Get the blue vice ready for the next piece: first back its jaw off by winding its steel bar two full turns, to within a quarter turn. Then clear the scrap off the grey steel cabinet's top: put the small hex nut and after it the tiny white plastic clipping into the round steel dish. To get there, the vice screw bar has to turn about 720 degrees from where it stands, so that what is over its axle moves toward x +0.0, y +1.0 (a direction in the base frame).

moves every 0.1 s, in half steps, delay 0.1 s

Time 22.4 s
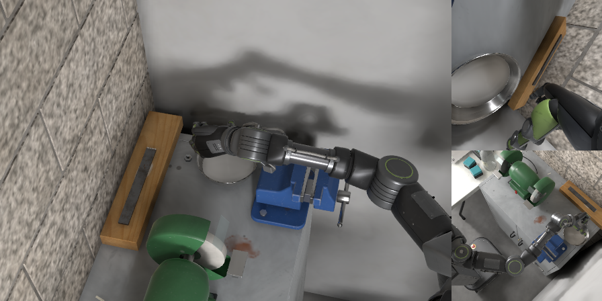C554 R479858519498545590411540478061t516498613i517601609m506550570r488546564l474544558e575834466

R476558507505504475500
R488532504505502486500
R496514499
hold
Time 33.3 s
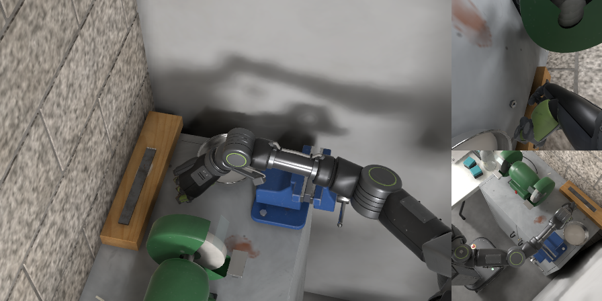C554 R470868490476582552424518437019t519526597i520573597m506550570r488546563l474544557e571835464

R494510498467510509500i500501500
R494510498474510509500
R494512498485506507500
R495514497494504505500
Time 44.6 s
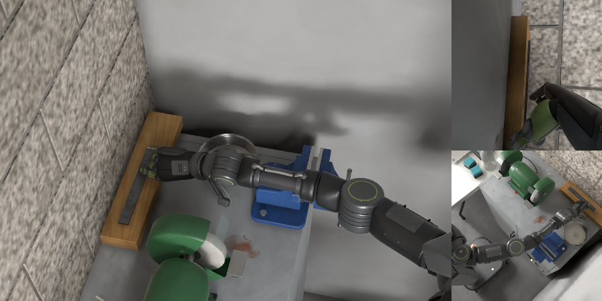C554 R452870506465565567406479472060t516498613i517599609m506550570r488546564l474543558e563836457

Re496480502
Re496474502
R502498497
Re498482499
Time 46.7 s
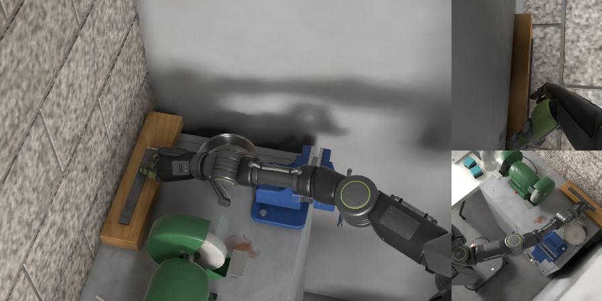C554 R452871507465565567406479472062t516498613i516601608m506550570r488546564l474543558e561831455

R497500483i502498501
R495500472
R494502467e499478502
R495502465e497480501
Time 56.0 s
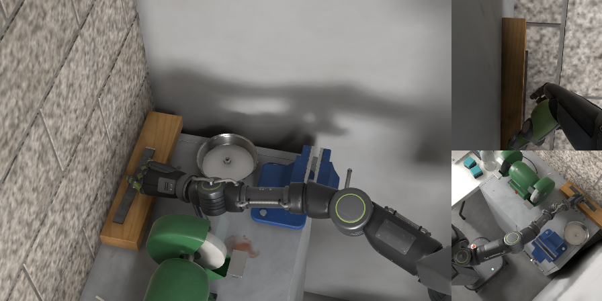C554 R445870497470560574406470486061t516498613i516601608m506550570r488546564l474543558e558837452

R486510500
R491512499
R498512499
R501512498
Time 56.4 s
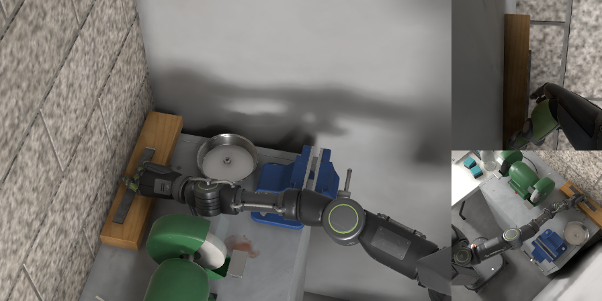C554 R443872498470560574406470486061t516498613i516601608m506550570r488546564l474543558e554840447

R501506498
hold
Ri501499501
hold
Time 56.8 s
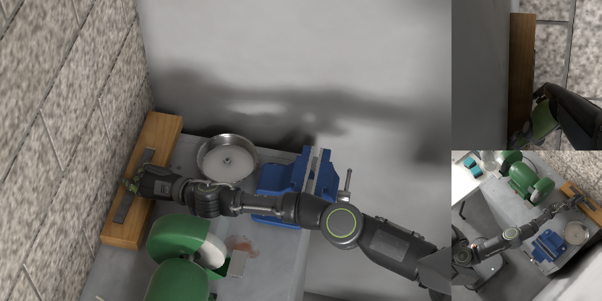C554 R442873498470560574406470486062t516498613i516601608m506550570r488546564l474543558e554841446

hold
R507498497499500497500
R512496496497502493500i501497501
R518496495497502491500
R521494495497502491500i502497501
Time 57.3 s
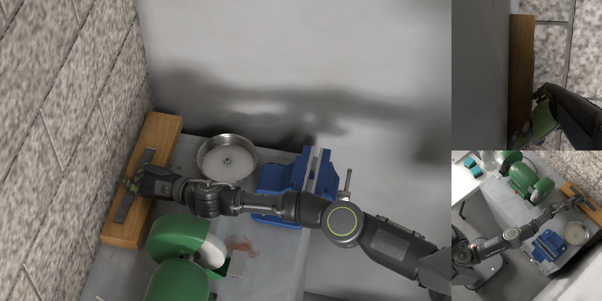C554 R444873498472562574405472487062t516498613i516601608m506550570r488546564l474543558e555839448

R521494495497500491500i502497501
R521494495495500489500
R519494494495502489500
R519494494495502489500i501497501
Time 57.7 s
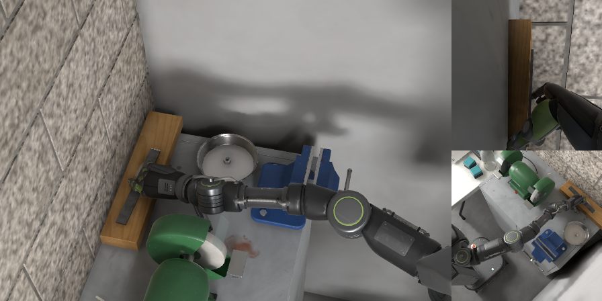C554 R447872497476565572403477488061t516498613i517600609m506550570r488546564l474543558e558836452

R519494494495500489500
R516494494497500491500i501496501
R512496496i501496501
R507498497i501495501
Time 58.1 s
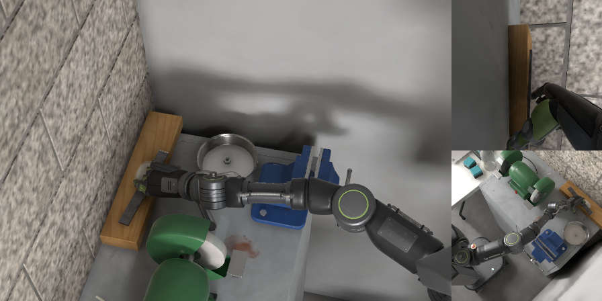C554 R450872496481569570402483489061t516498613i517599609m506550570r488546564l474543558e560834453

Ri501494502
Ri501493502
Ri501491502
hold
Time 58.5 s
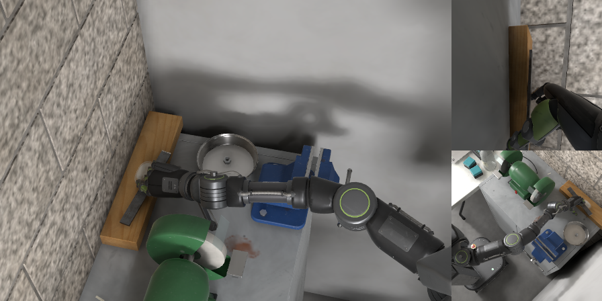C554 R450872496481569570402483490059t516498613i517597609m506550570r488546564l474543558e560834454

Ri501492502
Ri501491502
hold
hold
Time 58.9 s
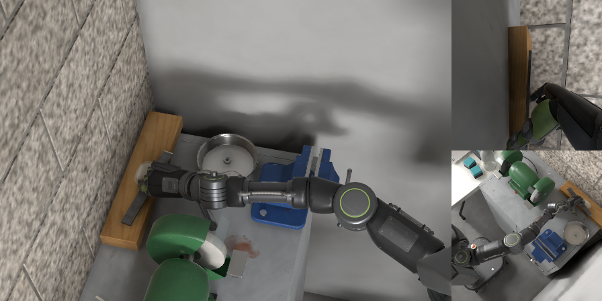C554 R450871496481569570402483489057t516498613i517592611m506550570r488546564l474543558e560834454

R503502499
Ri502494501
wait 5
Ri502494501
Ri503494501
hold
hold
hold
hold
Ri502493501
hold
Ri502493502
Ri502494501
Ri502494501
hold
Ri502495501
R504504498
R505504496
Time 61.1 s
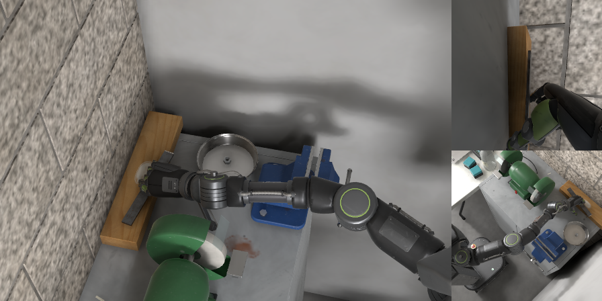C554 R450871496480568570402483489056t516498613i518591611m506550570r488546564l474543558e560834454

R507502493
R508502491
R508502491i502495501
hold
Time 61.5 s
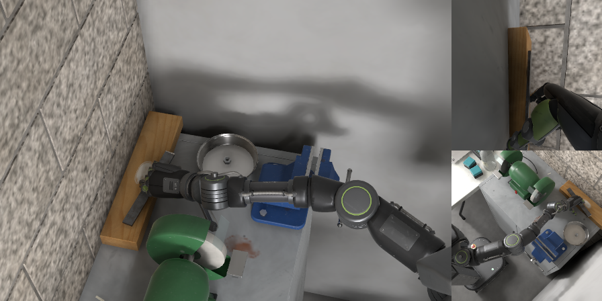C554 R451871495481569570402483490056t516498613i518591611m506550570r488546564l474543558e561833455

Ri502496501
R498496499
R497488498
R497476498
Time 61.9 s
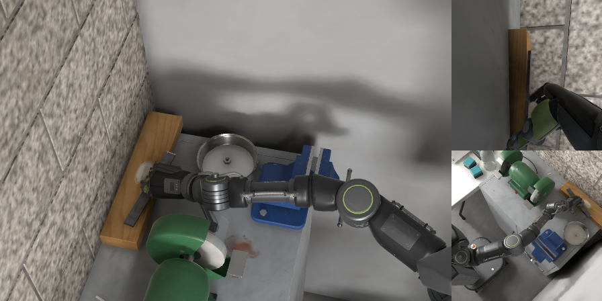C554 R451871495481569570402483490056t516498613i518590611m506550570r488546564l474543558e561833454

R499470497i501499500
R501474498i499506499
Ri498511497
Ri498511497
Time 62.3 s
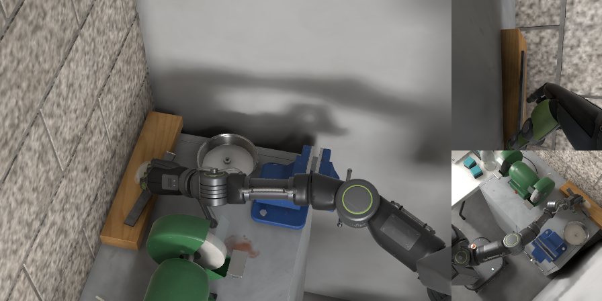C554 R451867495481569570402484489056t516497613i519591611m506550570r488546564l474543558e561831454

hold
hold
R502494497
R502484497e499492502
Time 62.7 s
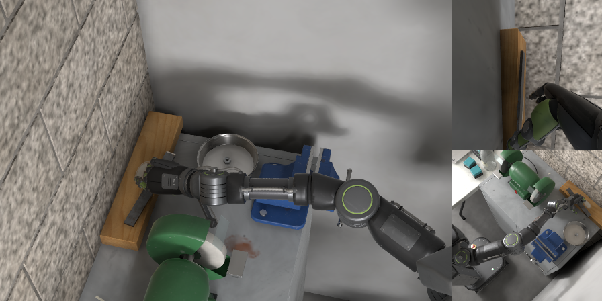C554 R451867495481569570402484490061t516497613i518599609m506550570r488546564l474543558e561831454

R501466498e499476502
R501448498e500458500
R502442497e500450500
R502444497e500450500
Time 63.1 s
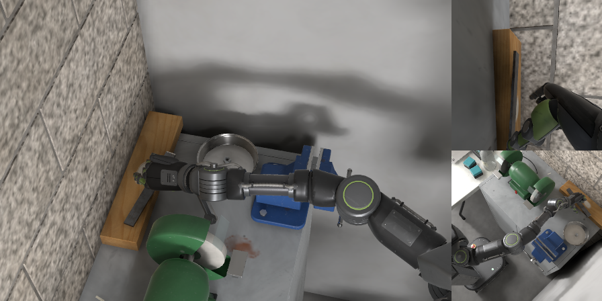C554 R451860495481569570402484490061t516497613i518600609m506550570r488546564l474543558e561825454

R502448497e500452500
R503454499e497454501
R501464498e500458500
R502480497
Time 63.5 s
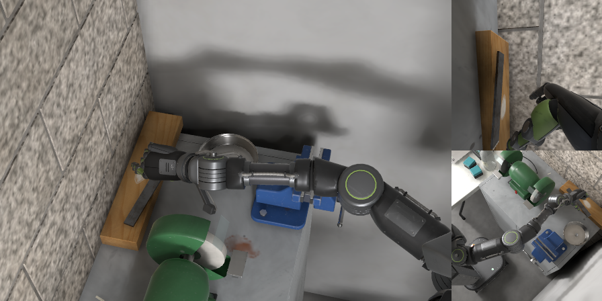C554 R451851495481569570402484490061t516497613i518600609m506550570r488546564l474543558e561816454

hold
R501498498
hold
hold
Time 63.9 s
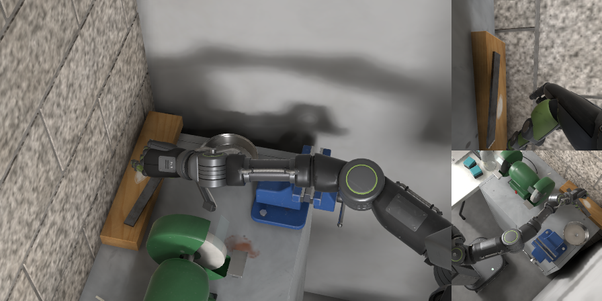C554 R451850495481569570402484490061t516497613i517600609m506550570r488546564l474543558e561815454

hold
hold
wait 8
R504500501495506504500t500504500i499499501
R508502506490510508500t500509500i499494502
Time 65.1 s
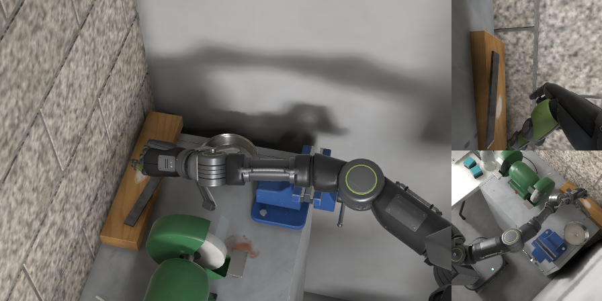C554 R451849495481569570402483491060t516498613i517600609m506550570r488546564l474543558e561815454

R511506512485518511500t500513500i499490503
R513508516483522515500t500512500
R514510519479526517500t500512500i500492502
R515510520478526519500t500512500i500489502
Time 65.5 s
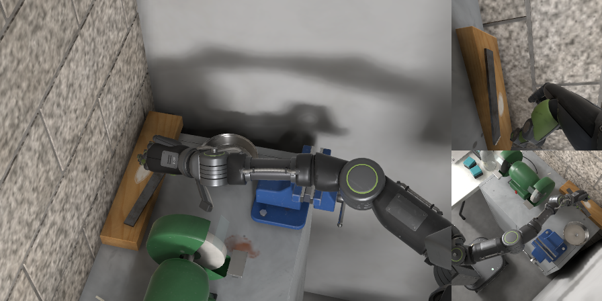C554 R453852498484575564404474506042t516512613i517590612m506550570r488546564l474543558e562815455

R517510521478528519500t500510500i500489501
R517512521479528517500t500508500i501489501
R517512521478528519500t500503499i500496500r500500499
R514510522478526519500t500496500i500502500r499500500
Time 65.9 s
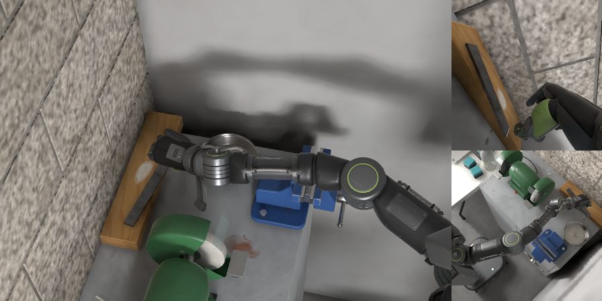C554 R456854503485582555411465528025t516522613i517578613m506550570r488546563l474543558e562817456

R517510521478526519500t500501500i500499500r499500500
R517510521479528517500i500500501r500500501
R517512521479528517500t500504500
R517512521478528519500i500498500
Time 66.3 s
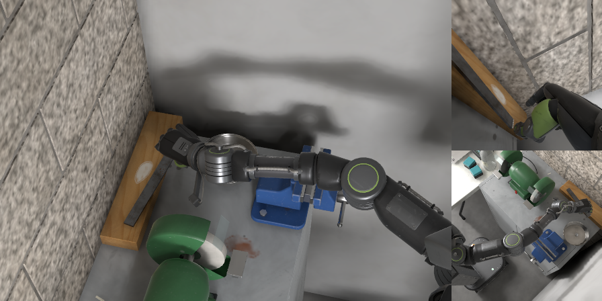C554 R459857507484588545422461549026t516522613i517579613m506550571r488546564l474543558e563818457

R517512521478526519500t501509499i501492500r500500499
R517510521478526519500t502519495i502483498m500500497r500500497l500500498
R517510521478528519500t500499500i500501500m500500501r500500499l500501500
R517514521478528519500i499507500m500500501r500500501
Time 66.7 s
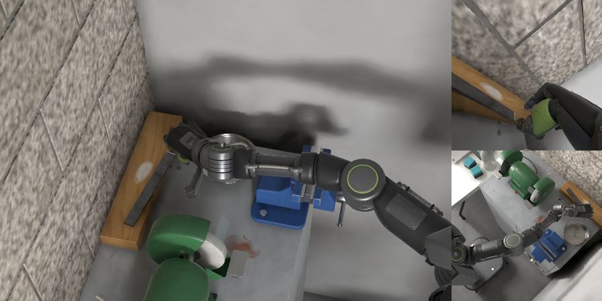C554 R461860511480592534438461568006t517534611i519564613m506550569r488546562l474544557e563819457

R515522517480526515500l500500501
R514530515484522513500
R509538504489514509500
R504538498494506505500
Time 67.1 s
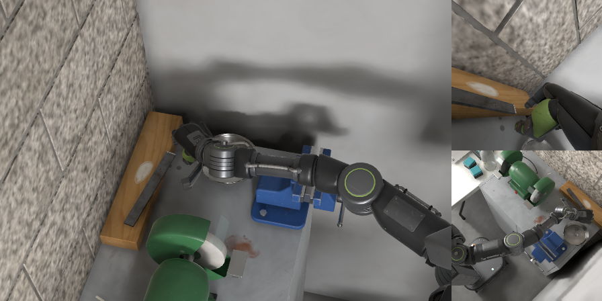C554 R463865514476593527452464580021t516524613i518573613m506550571r488546564l474544558e562821456

R502526494
hold
hold
hold
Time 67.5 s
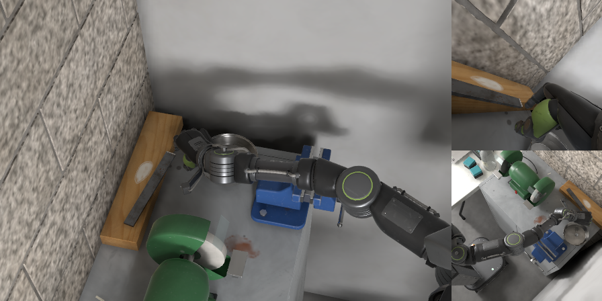C554 R464869514475593526453465581022t516524613i518573613m506550571r488546564l474544558e562824456

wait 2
R497504498
R492512494
R490512486
R489506478500496500500
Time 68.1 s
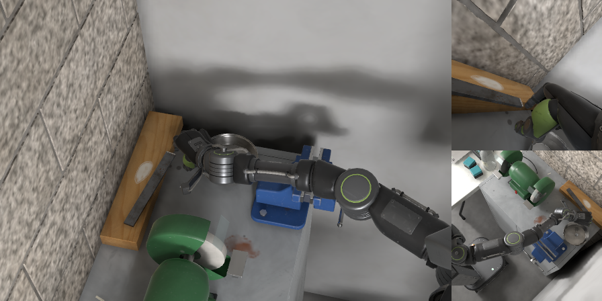C554 R462871514475593526453465581022t516524613i518573613m506550571r488546564l474544558e559825454

R492500473499492502500
R494498469499486502500e518502520
R496496471497486501500i500503500e523500520
R496496471497484501500e521498519
